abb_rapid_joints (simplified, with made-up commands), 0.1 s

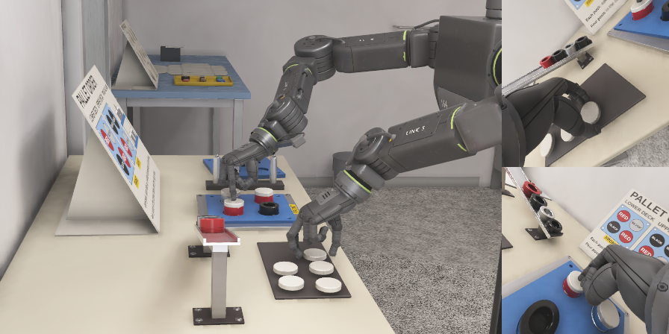R joints 83 26 -107 97 28 -44 89, 576 19 48, 17 24 -96, 93 30 24, 0, tips 17 37 67, 14 40 105, 5 37 62, -8 34 56, -19 32 50. L joints 93 67 -122 127 30 -55 85, 455 247 23, 1 0 -100, -100 0 -1, 47, tips 13 -9 105, 20 -69 105, 5 -69 105, -8 -34 55, -17 -33 50. Torso joints 723. Camera 705 1355 476, -12 -96 -26, -99 11 3
T_ROB_R: MoveAbsJ [82.9,25.9,-106.6,96.7,27.6,-43.5,88.9], v10, fine, tool0;
T_ROB_R: g_MoveTo 0.0;
T_ROB_R: Set_thumb [17.5,36.8,67.5];
T_ROB_R: Set_index [14.4,40.2,104.6];
T_ROB_R: Set_middle [4.8,36.8,62.0];
T_ROB_R: Set_ring [-8.4,33.6,55.7];
T_ROB_R: Set_little [-18.6,32.4,50.0];
T_ROB_L: MoveAbsJ [92.6,66.7,-121.9,126.9,30.5,-55.5,85.0], v10, fine, tool0;
T_ROB_L: g_MoveTo 47.0;
T_ROB_L: Set_thumb [12.7,-9.0,104.7];
T_ROB_L: Set_index [20.1,-68.6,105.5];
T_ROB_L: Set_middle [5.5,-68.6,105.2];
T_ROB_L: Set_ring [-8.0,-33.6,55.3];
T_ROB_L: Set_little [-17.4,-33.0,49.9];
Set_torso [723.1];

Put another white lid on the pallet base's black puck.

T_ROB_R: MoveAbsJ [81.5,25.1,-107.0,94.7,27.3,-42.5,88.8], v80, fine, tool0;
T_ROB_R: Set_thumb [17.4,36.8,67.2];
T_ROB_R: Set_index [14.2,40.3,105.0];
T_ROB_R: Set_middle [4.8,36.8,61.9];
T_ROB_R: Set_ring [-8.5,33.6,55.6];
T_ROB_R: Set_little [-18.7,32.5,50.7];
T_ROB_L: MoveAbsJ [92.4,66.1,-121.9,126.1,30.8,-55.1,84.9], v40, fine, tool0;
T_ROB_L: g_MoveTo 39.1;
T_ROB_L: Set_thumb [12.7,-13.6,104.7];
T_ROB_L: Set_index [20.1,-63.7,105.5];
T_ROB_L: Set_middle [5.5,-63.7,105.2];
T_ROB_L: Set_ring [-8.0,-33.7,54.7];
T_ROB_L: Set_little [-17.2,-33.0,50.1];
Set_torso [722.0];
